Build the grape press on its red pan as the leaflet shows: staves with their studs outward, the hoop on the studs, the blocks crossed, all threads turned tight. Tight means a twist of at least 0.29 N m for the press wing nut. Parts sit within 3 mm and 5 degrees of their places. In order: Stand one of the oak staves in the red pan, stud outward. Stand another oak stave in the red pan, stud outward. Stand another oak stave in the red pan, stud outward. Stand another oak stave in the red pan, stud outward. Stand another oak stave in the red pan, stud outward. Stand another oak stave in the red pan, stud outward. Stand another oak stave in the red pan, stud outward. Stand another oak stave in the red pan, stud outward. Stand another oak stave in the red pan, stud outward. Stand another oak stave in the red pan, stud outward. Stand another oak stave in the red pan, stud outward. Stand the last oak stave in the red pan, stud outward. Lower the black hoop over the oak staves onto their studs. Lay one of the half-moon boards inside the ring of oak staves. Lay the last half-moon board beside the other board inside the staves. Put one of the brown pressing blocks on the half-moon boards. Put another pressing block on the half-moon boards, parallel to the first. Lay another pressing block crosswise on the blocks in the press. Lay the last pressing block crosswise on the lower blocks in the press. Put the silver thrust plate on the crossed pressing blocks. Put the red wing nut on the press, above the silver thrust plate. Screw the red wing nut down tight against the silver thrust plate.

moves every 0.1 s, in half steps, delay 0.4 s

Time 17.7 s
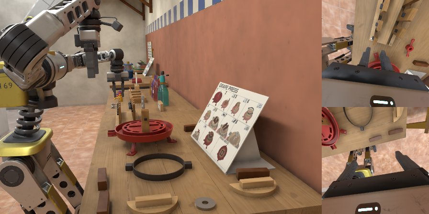C513 R447526464500600500513500401110e426504403 L442572611500600499598500518029e384522653

L500504500
hold
hold
L500514500
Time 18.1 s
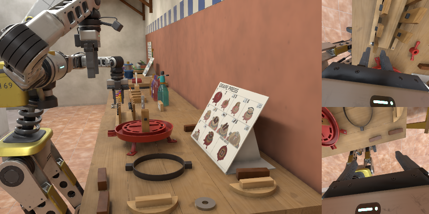C513 R447526464500600500513500401110e426504403 L441579613500600500599500515029e381524653

L500528500
L501540498
L501542498501500498500
L500534500
L500520500500500500471
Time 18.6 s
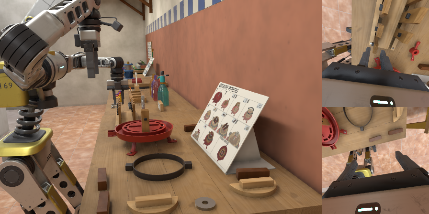C513 R447526463500600500513500401110e426504403 L441581613500600500599500515029e381524653

L500508500500500500500
hold
hold
L502498501
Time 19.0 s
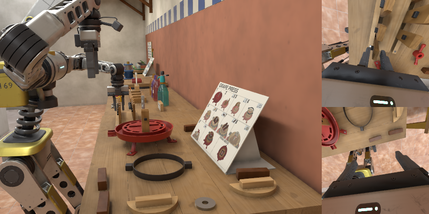C513 R448526464500600500513500401110e426504403 L441589613500600500599500515029e382525653

L502486501
L500468500
L501444498
L508428496500496500500
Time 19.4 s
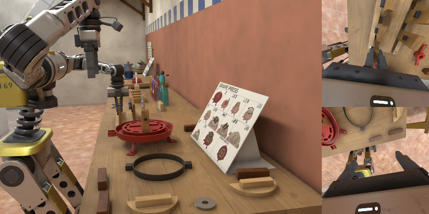C513 R447526463500600500513500401110e426504403 L441590613500600500599500515011e382525653

L537430489500480500500
L572444479500462500500e583490491
L602462471500446500500e612490481
L618474465500436500500e623494467
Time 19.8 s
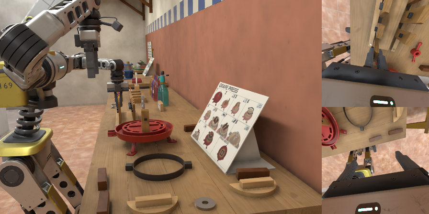C513 R447526464500600500513500401110e426504403 L442581613500600500599500515011e382524653

L621484461500432500500e621496455
L621486455501430498500e613492443
L611488444501428498500e606488435
L597488430501424498500
